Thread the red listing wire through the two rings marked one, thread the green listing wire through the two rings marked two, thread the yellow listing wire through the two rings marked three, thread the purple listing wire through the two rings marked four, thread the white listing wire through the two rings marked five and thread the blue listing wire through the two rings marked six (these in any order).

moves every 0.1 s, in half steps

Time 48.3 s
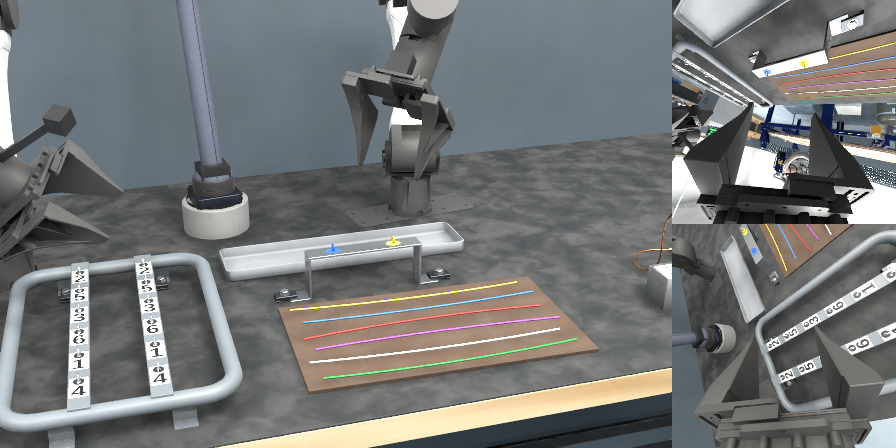C523 R432593481570568521503527404075 L513593509467579448590510459075

hold
R500498506490492498500 L504500496506506492500
R500496514476478495500 L512498486515516478500
R498494527456458492500 L521496475527530461500
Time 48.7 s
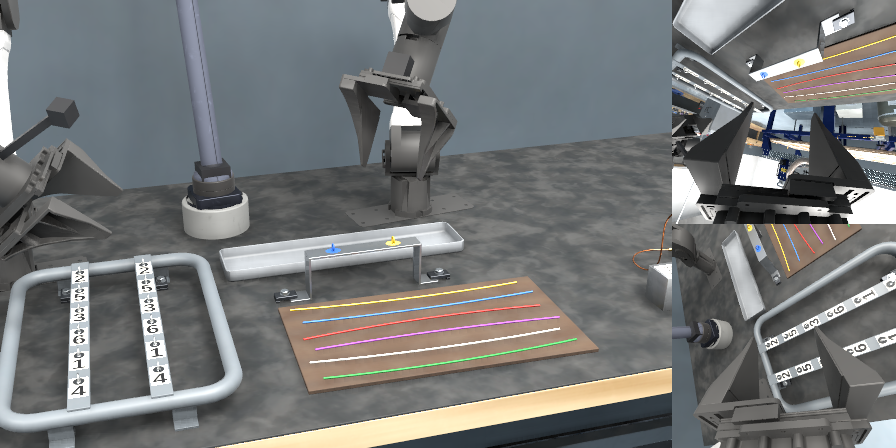C523 R432593483570568521512518402075 L514593507471584455588505453075

R495496538438440490500 L528496468538542447460
R489498541425430488500 L534500463544548439460
R483500540421426486500 L538508462547552434464
R480504538424426486500 L538526459547552434500
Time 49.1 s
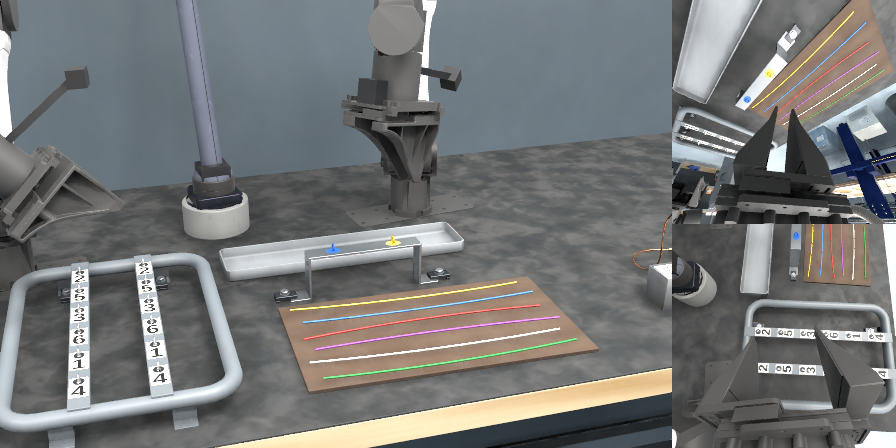C523 R430592490568571519552472419075 L520594500498599486569491428018

R476510536425424488500 L540548457547552434500
R472514532424424489500 L537572457546550438500
R468516524424424489500 L535590462541544445500
R467518517424422489500 L529596467535536453500
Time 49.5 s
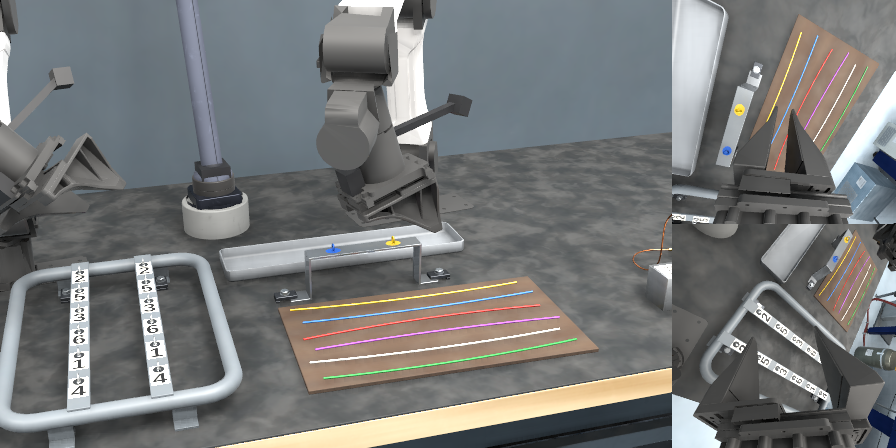C523 R425595496565574516575439474075 L527607492536593509541493409018

R467520512425422491500 L524592472528530463500
R467518506428422491500 L518576481521524472500
R469518499427420492500 L513558485513518479500
R471516492427420492500 L509536492509510486500
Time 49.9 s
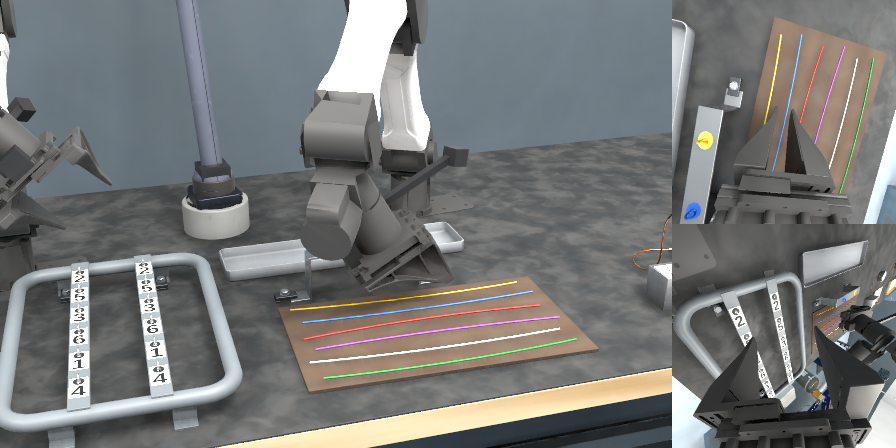C523 R420598496563576513566438542075 L530620489552584514527499404018

R472514485428420493500 L506518495
R475510479428418493500
R478508474429418495500
R484504471432422495500
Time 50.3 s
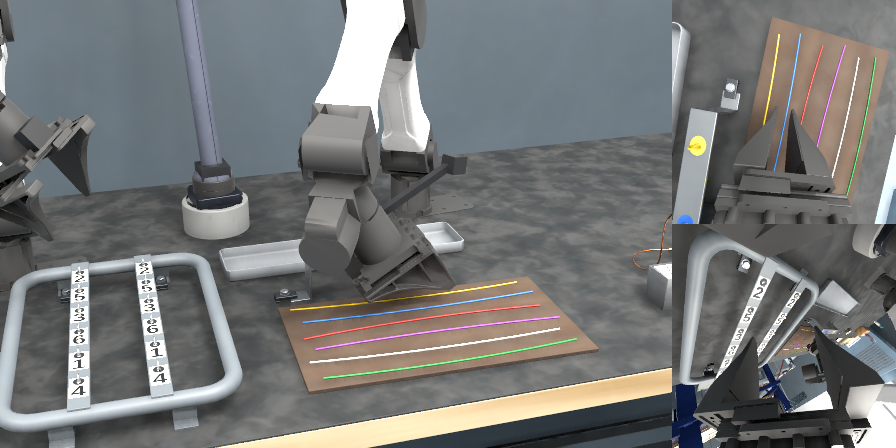C523 R415600492561579509528467590075 L530622489554583515527500404018

R490500471438428495500
R494498476449442498500
R495496483462456500500
R498496489476472501500
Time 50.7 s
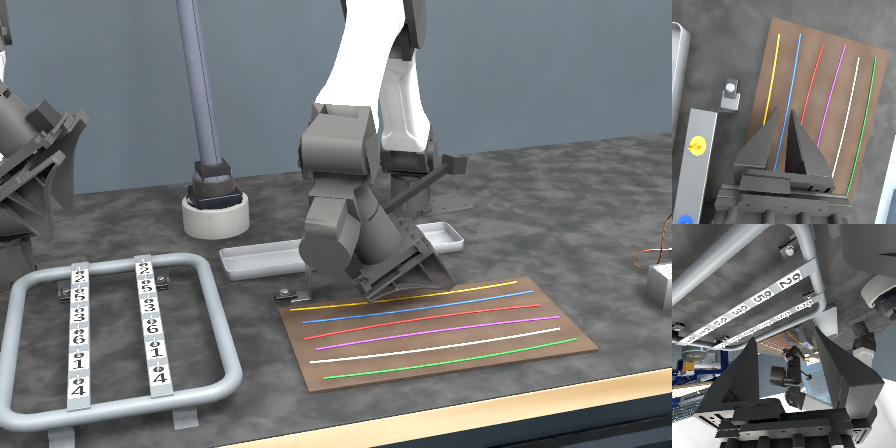C523 R415600488560580507496495600075 L530622489554583515527500404018

hold
hold
hold
L511512498499504496500
L520526498497504491500
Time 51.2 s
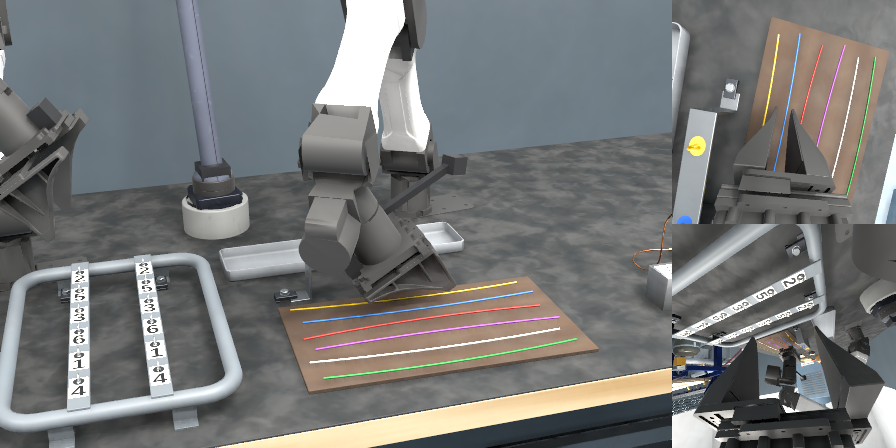C523 R415599488560580507490499600075 L531622489554583515526500403018

L517538498
L509542497499502496500
L504530499
hold
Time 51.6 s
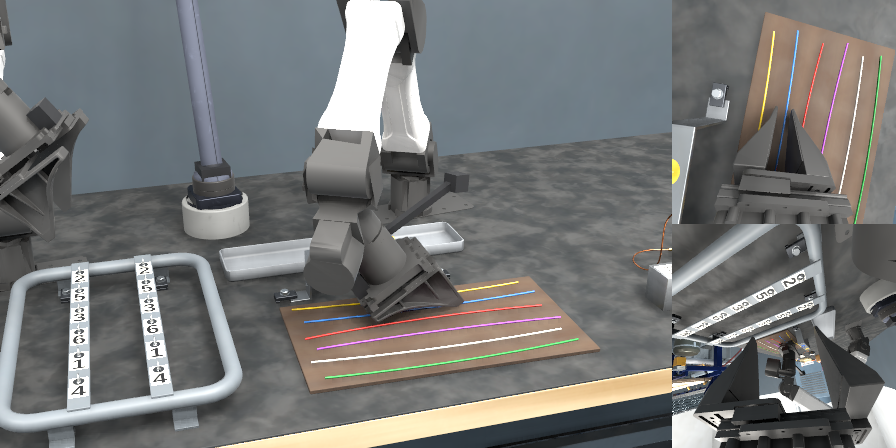C523 R415599488560580507490499600075 L533627489558580513525498403018

L497516497
hold
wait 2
L493512498
L493510498498498507497
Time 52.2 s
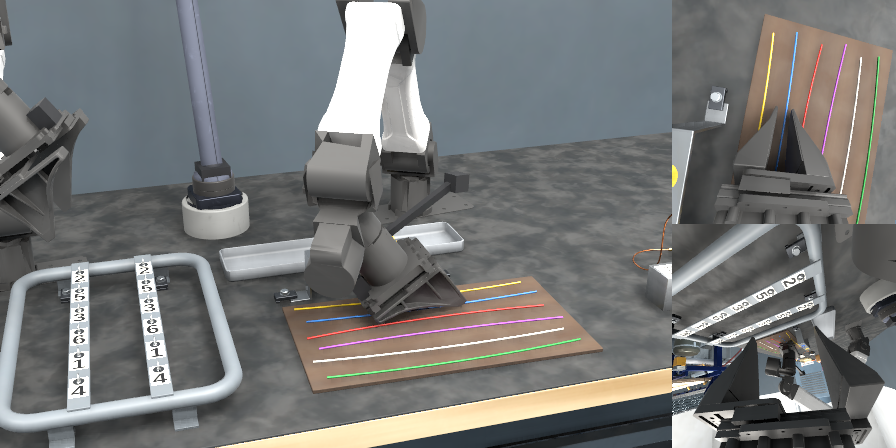C523 R415599488560580507490499600075 L534627489560579513524498403017

L493508498
L493510498500498506497
hold
L493510498500498506497
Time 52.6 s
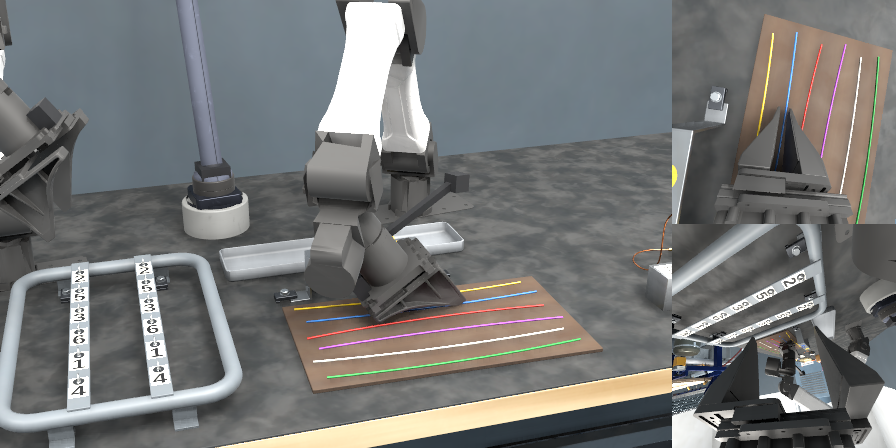C523 R415599488560580506490499600075 L534627489560579513524498403011

hold
L494510500498498507497
hold
L493510501
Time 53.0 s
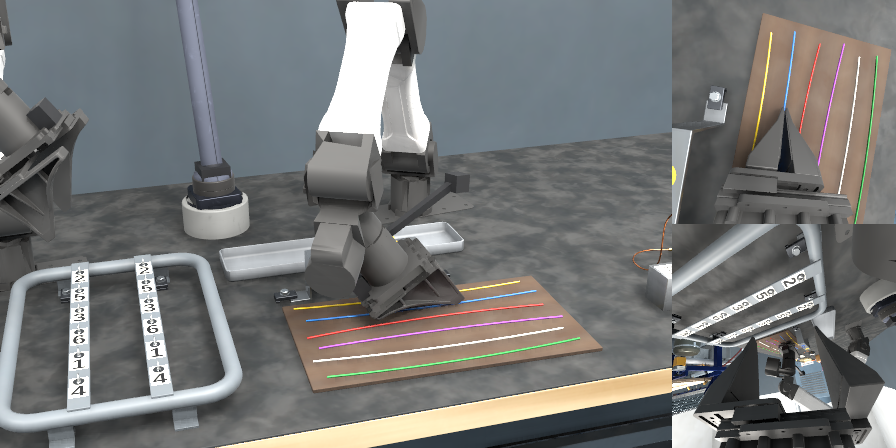C523 R415599488560580506490499600075 L534627489559579513524498403001

hold
hold
L494498500497500514500
L494484500495500524500
L487470495493500531500
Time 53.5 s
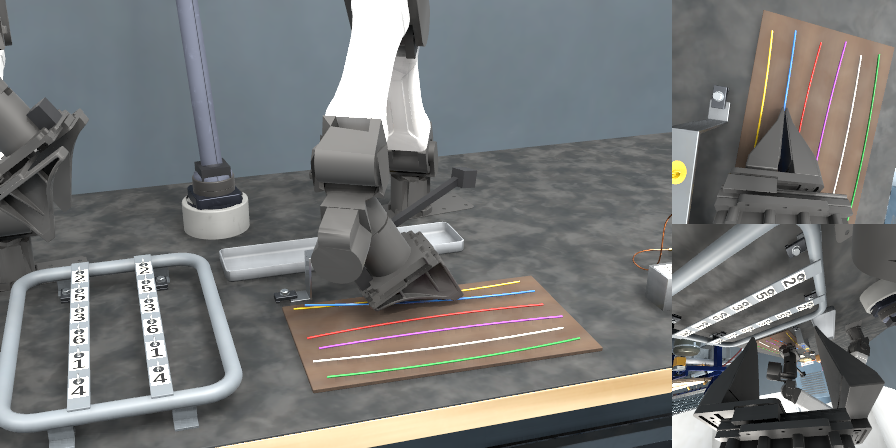C523 R415599488560580506490499600075 L534625489552584511524498403001

L475466491492500529500
L444472487492498521500
L414484482494498511500
L393492477496498504500
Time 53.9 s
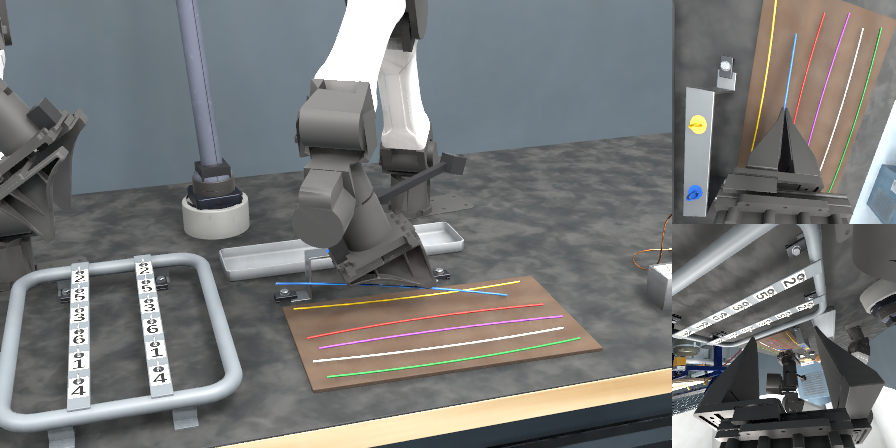C523 R415599488560580506490499600075 L522621485542590507525496403001

L388496477497498503500
L389498478497498503500
L394502481497498500500
L416508483495496494500
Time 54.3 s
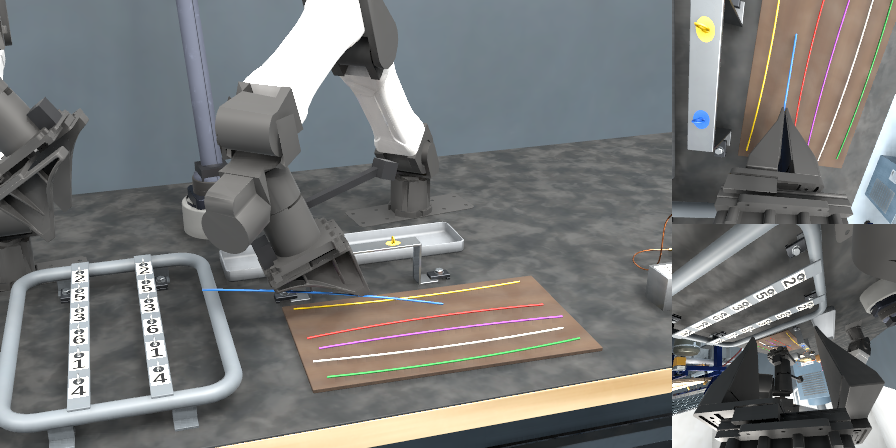C523 R415599488560580506490499600075 L502621481542591505526493404001

L438514487493496490500
L462516492492498486500
L477516496492500486526
L490510498495500489500
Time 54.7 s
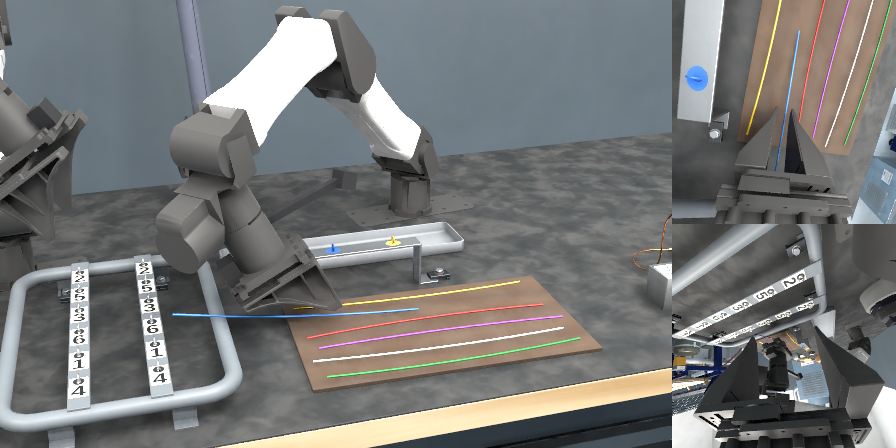C523 R415599488560580506490499600075 L495623479548588501526486404026

hold
L500502500
L501500501499500501500
L503494500497500511500
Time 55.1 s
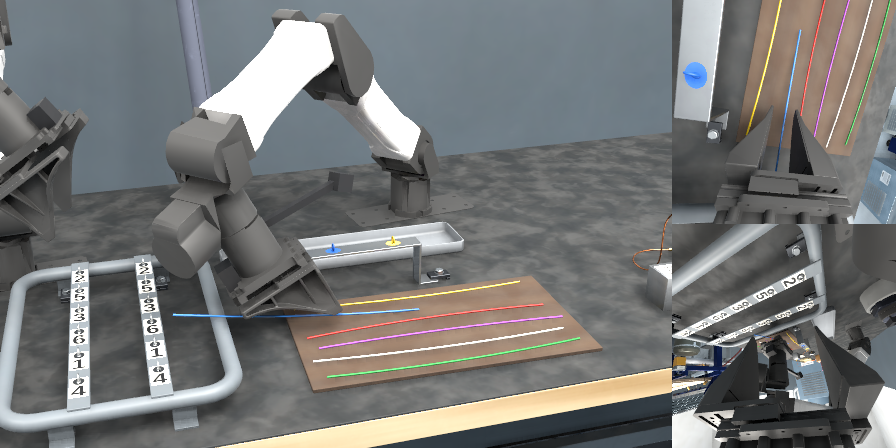C523 R415599488560580506490499600075 L495624479549587500526486405027

L501488499495502527500
L499488499491504552500
L496496498489506573500
L494502500486508587500
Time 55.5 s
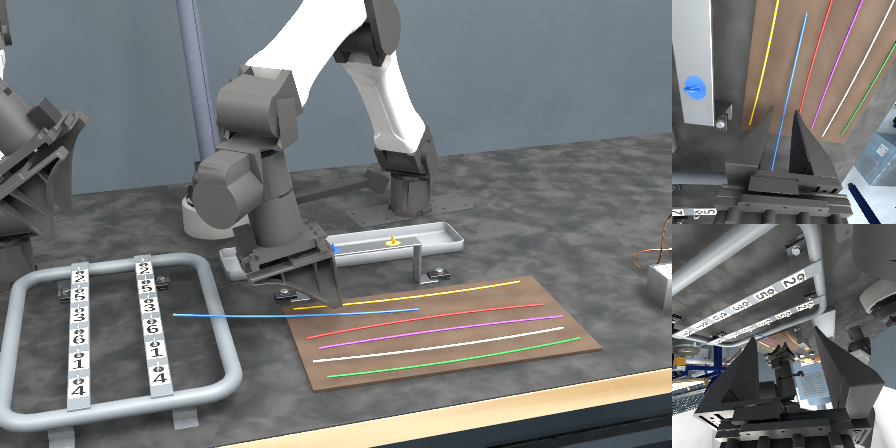C523 R415599488560580506490499600075 L495622479515599494529490405027

L494506500483508593500
L496508501483508590500
L496508501486508584500
L496506501488508569500
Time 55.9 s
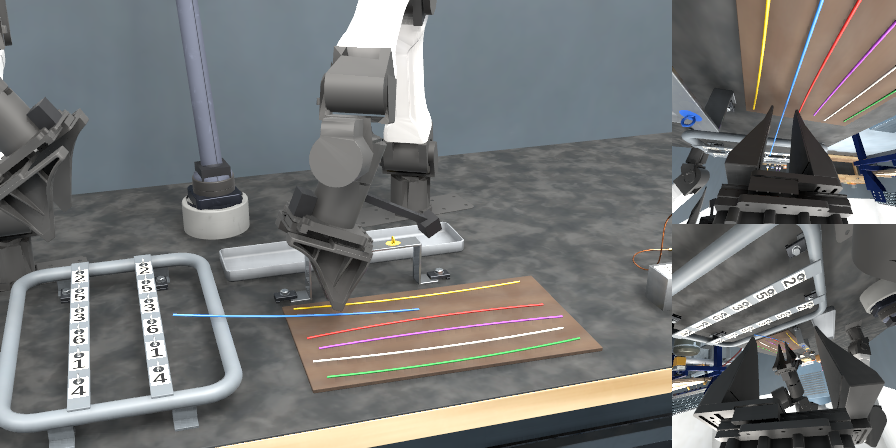C523 R415599488560580506490499600075 L494624479460590485529497404027

L499504501490506551500
L500500500493504531500
hold
hold
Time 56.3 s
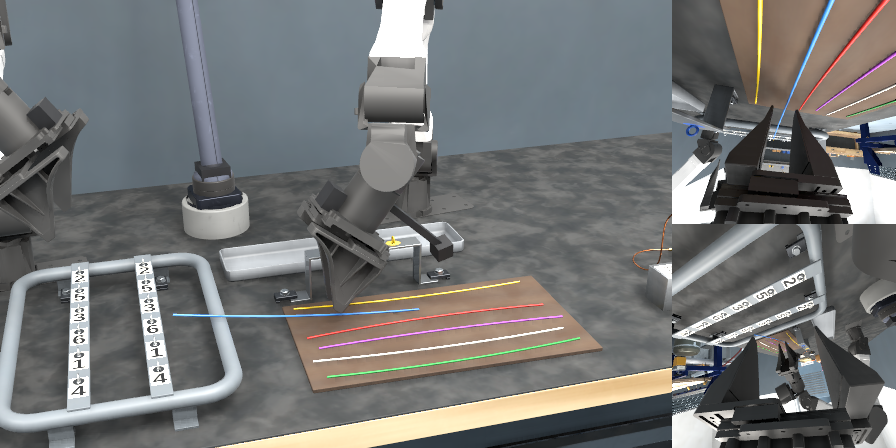C523 R415599488560580506490499600075 L494625479444581483527498404027

hold
L500512497501502499500
L502524493506502497500
L502532493
L500532497
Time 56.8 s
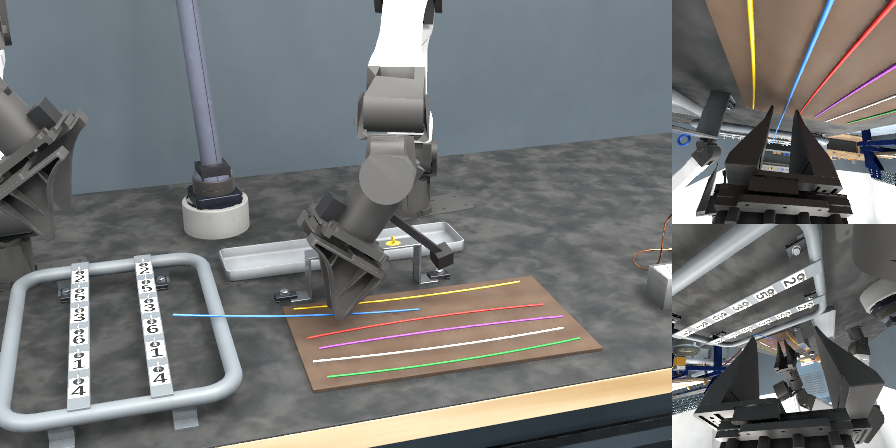C523 R415599488560580506490499600075 L494628478445582485527501404027

L499524499500502500500
hold
hold
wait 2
L504504502
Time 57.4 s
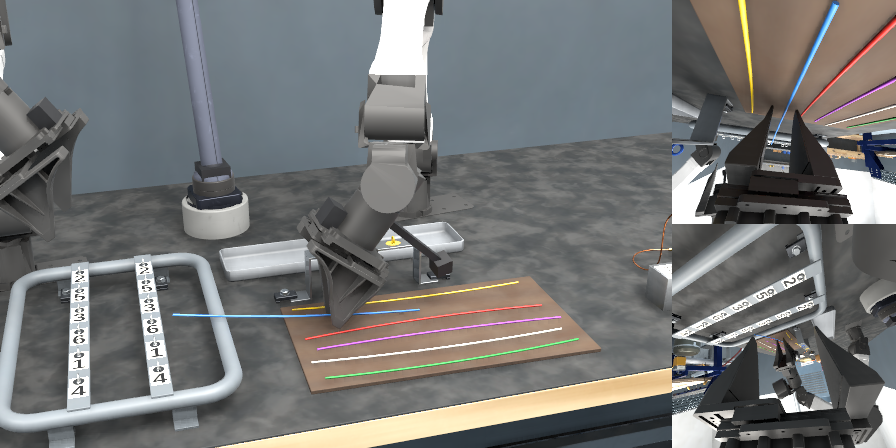C523 R415599488560580506490499600075 L494630478443581485526501404027

L504498502502500496497
L504498502
L504500502500500497497
hold
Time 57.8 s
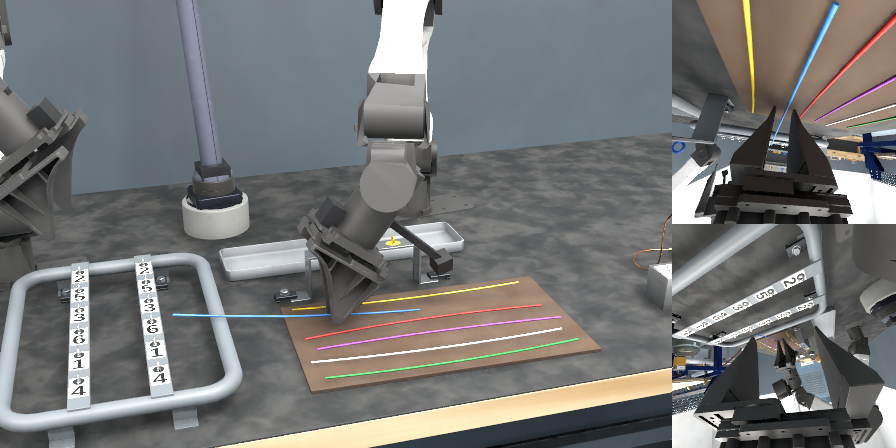C523 R415599488560580506490499600075 L494629478444582486527501404021

L503502500500500497497
hold
L501500499499500499497
hold
